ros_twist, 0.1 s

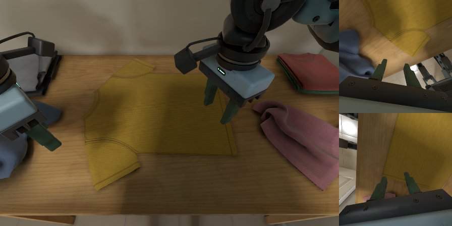R 437 -102 134, 1 0 -100, 88 48 0, 47. L 374 232 135, -1 0 -100, -66 -75 0, 46. Base. Head 0 52. Camera 221 0 396, 62 0 -79, 0 -100 0

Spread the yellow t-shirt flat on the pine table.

right_twist: {linear: {x: -0.039, y: -0.065, z: -0.065}, angular: {x: 0.01, y: -0.02, z: -0.63}}
right_gripper: {position: 0.043}
left_twist: {linear: {x: -0.014, y: -0.120, z: -0.088}, angular: {x: 0.06, y: 0.00, z: -0.47}}
left_gripper: {position: 0.042}
cmd_vel: {linear: {x: 0.000, y: 0.000}, angular: {z: 0.00}}
head: {pan: 0.00, tilt: 0.00}
